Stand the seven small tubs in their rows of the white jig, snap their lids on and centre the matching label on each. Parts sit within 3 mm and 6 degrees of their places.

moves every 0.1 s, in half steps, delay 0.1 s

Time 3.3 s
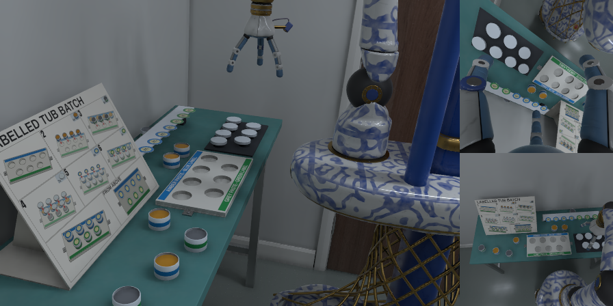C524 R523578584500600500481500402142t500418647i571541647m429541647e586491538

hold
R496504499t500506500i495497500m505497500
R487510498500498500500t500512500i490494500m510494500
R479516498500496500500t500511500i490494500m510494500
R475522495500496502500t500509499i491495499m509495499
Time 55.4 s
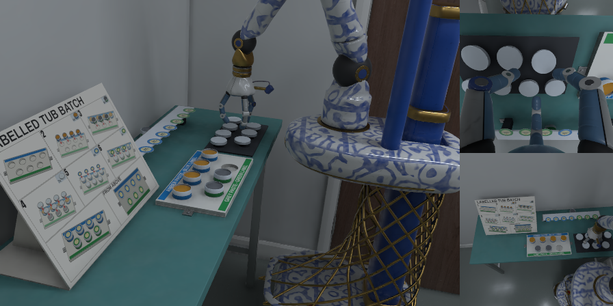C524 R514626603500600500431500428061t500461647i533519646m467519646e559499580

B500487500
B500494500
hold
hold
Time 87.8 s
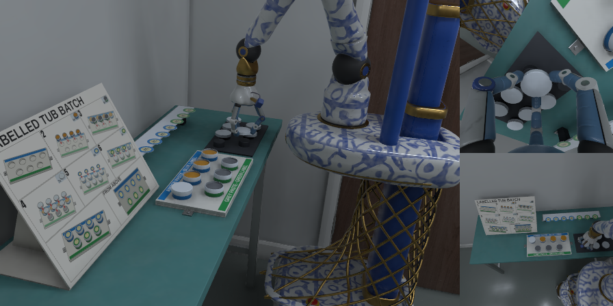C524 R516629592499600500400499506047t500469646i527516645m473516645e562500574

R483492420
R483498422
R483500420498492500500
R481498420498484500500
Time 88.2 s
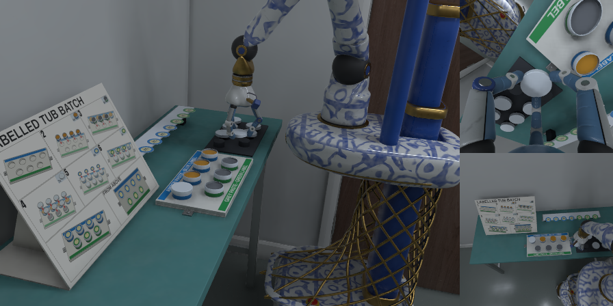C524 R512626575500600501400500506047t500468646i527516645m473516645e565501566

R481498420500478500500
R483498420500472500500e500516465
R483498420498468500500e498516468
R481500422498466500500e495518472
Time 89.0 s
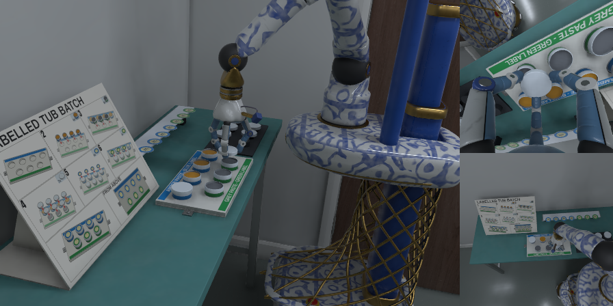C524 R504626539500600501407500463047t500469646i527516645m473516645e564509552

R483498422498464500500
R483500422498466502500
R482500426498470502500
R483498432500474500500
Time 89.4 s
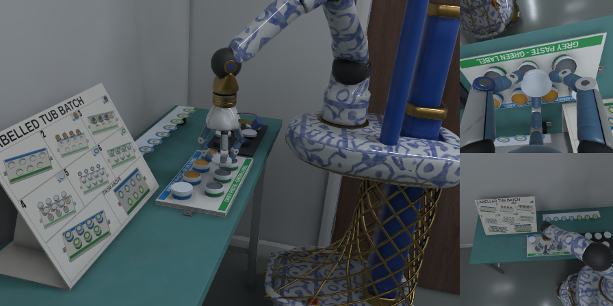C524 R500626521500600500421500439047t500469646i527516645m473516645e561515546

R488498445498482500500
R491500463498490500500
R497500482
hold
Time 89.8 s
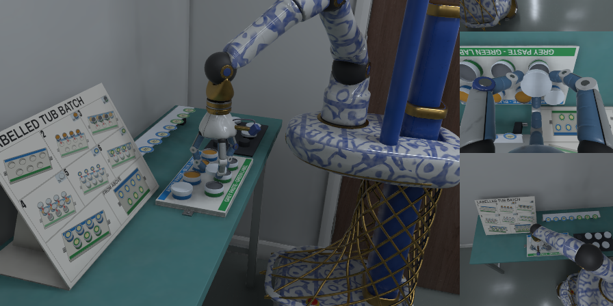C524 R498626509501600501431501428047t500469646i527516645m473516645e559520542

hold
Ri485490494m516492494
hold
hold
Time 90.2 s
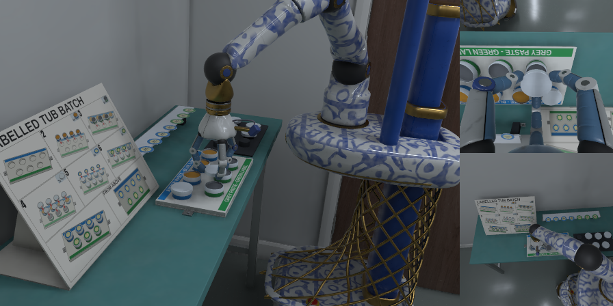C524 R497626508500600500431500428047t500469646i527516645m473516645e559520542

hold
R498498500
hold
hold
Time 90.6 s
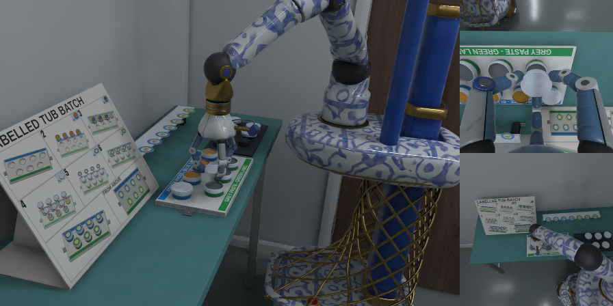C524 R497626508500600500431500428047t500469646i527515645m473516645e558520542

hold
R502518502e502508489
R502536502
R502540500
R500534500i484492494m514491494
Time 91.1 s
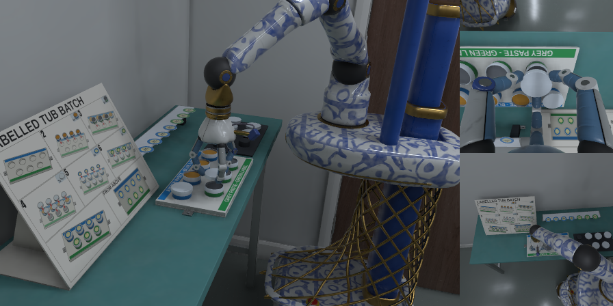C524 R498630508500600500431500428047t500469646i527515645m473516645e558522540

R500526500
R500518500t500509497i488494496m511493496
R500510500t500503499i496497499m504498499
R500504500t500499500i501500500m500501500
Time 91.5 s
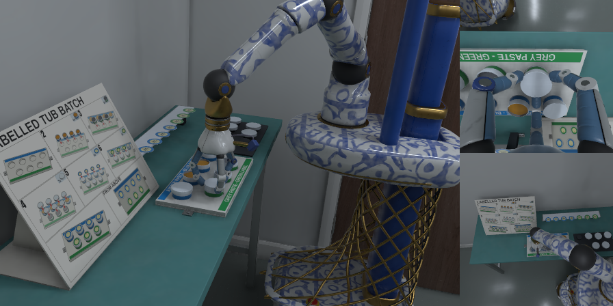C524 R497636508500600500431500428047t500469646i527516645m473516645e556525538

Rt500499500i501500500m499501500
Rt500499500i502501500m499501500
Rt500498500i502501500m499501500
Rt500494500i505503500m495503500
Rt500494500
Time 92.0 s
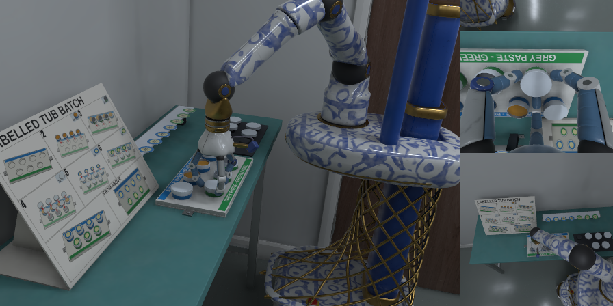C524 R497637508500600500431500428053t500465646i530517646m471518646e556525538

Ri504502501m495502501
R501488504t500498501m497501501
R501464508i502501501
R502452530
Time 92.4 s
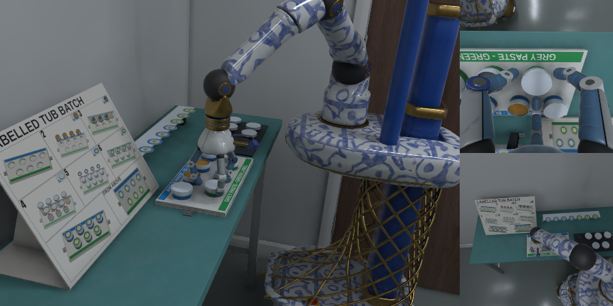C524 R497635509500600500431500428064t500460646i535520647m465520646e556524539

R503458567
R503474593
R503490603
R504498605e502472542
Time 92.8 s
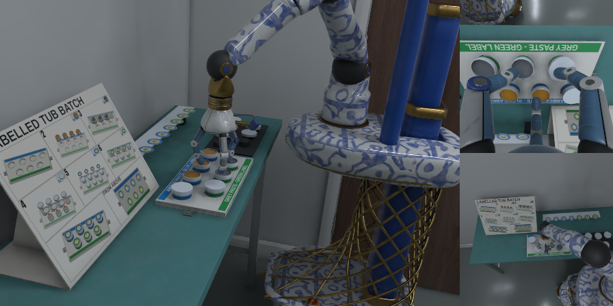C524 R498627524500600499431499428065t500459647i535520647m465520647e559515547

R504502605502502500500
R504502605502504500500
R504502607500506500500
R504502605500506500500
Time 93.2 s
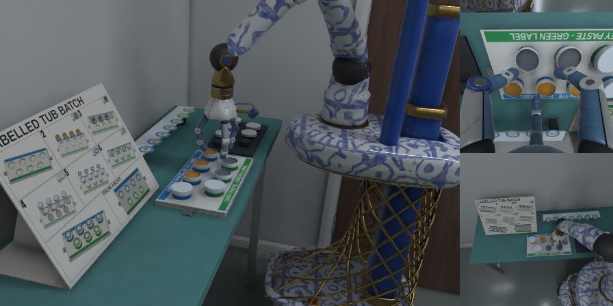C524 R499627548500600499429499429065t500459647i535520647m465520647e558509557

R504502605502508500500
R504502605502508500500
R504502605502508500500e488492535
R504502605502508498500e488494533
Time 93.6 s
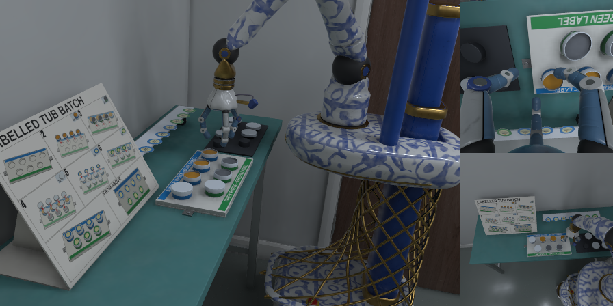C524 R500628572499600499425499434065t500459647i535520647m465520647e556505568

R504502605502508500500e485496539
R504500605502506500500e486498541
R504500605502506500500e483500540
R503502593500506500500e482502536
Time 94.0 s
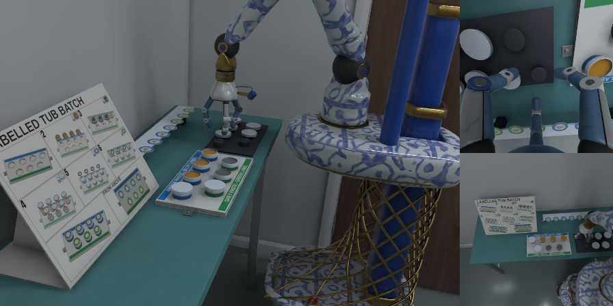C524 R501628595500600500422500438065t500459647i535520647m465520647e553504577

R504502573500506500500e487504529
R503500546502504500500
R502500520502502500500
hold
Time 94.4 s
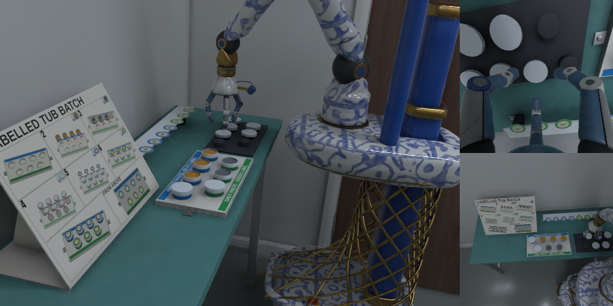C524 R501628609500600500420500440065t500459647i535520647m465520647e550505584

hold
hold
hold
R500518498
R500536498
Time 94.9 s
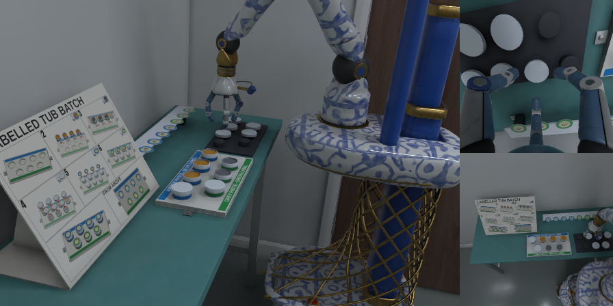C524 R501628609500600500419500441065t500459647i535520647m465520647e550505584

R500540498
R502534500
R502526500
R500518500t500503500i497499500m502499500
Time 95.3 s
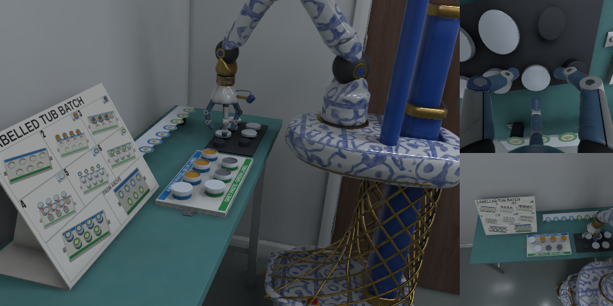C524 R501636609500600500420500441065t500459647i535520647m465520647e544509584

R500510500t500506500i495497500m504497500
R500504500
Rt500506500i495497500m504498500
Rt500501500i499499500m501500500
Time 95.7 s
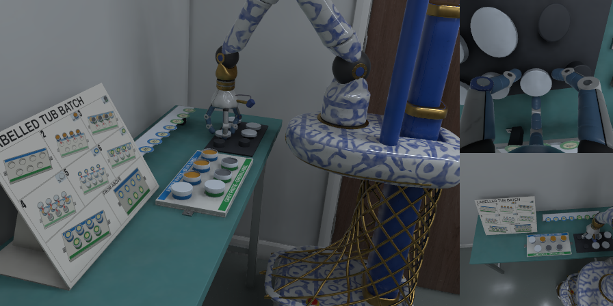C524 R501639609500600500420500441057t500464647i532518647m468518647e543510585

Rt500508498i491495497m509495498
Rt500514495i483490493m517490494
R500496500t500516495i481489493m518489493
R500472498t500512496i485491495m514492495
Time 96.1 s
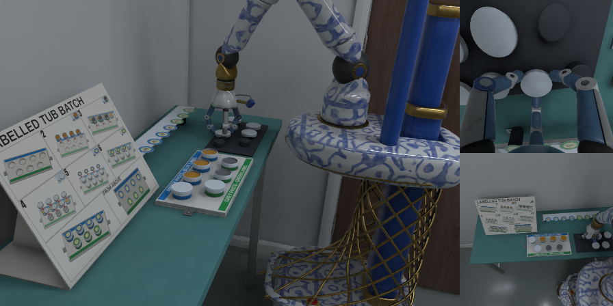C524 R501639609500600500419500441048t500468646i528516646m472516646e543510585

R498448490t500511497i487492496m512493496
R492442459t500509498i489493497m510494497
R484450428t500508498i491494497m508495497
R478470406t500507498i492494497m507496498
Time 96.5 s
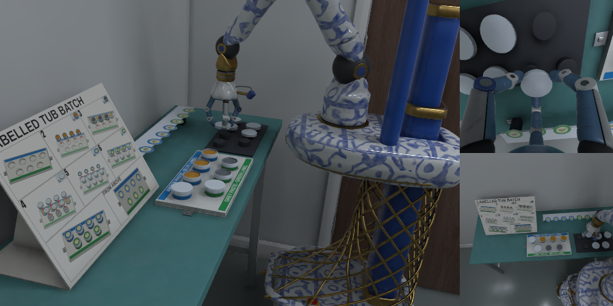C524 R501630605500600500419500441047t500469646i528516646m473516646e549505582

R476490397t500505499i494495498m505497499e508506448
R476498395500498500500t500504499i495496499m504498499e502512447
R476500395500496500500i496497499e501514451
R476500395498492500500t500503499m503498499e500518455
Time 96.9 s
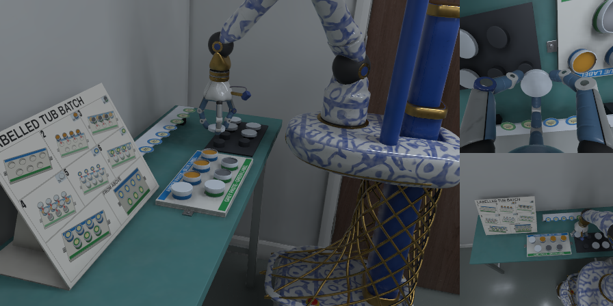C524 R495626583500600501420500440048t500468647i528516646m472516646e553506572

R476500397498490500500i497497499m502499499e500520457
R478498394498490500500e498520456
R478498394498492500500
R476498395498492500500t500504499i495497498m504497499
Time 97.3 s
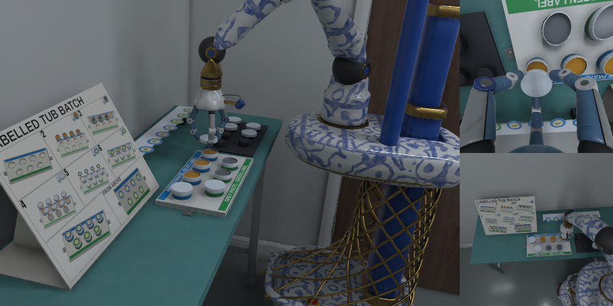C524 R490626559500600500424500435049t500468647i528516647m472516646e553510561

R476500397500490500500t500505499i494496498m505497499
R476500397500490502500
R477498401498492502500t500506498m506497499
R483498420498494500500t500505498m505497498
